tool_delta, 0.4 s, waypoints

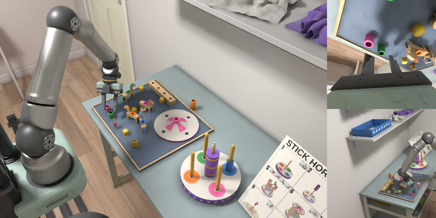R -279 860 980, -9 88 -46, 98 0 -19, 42. Camera 1708, -2 67 75, 100 3 0

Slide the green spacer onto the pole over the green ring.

R517501534
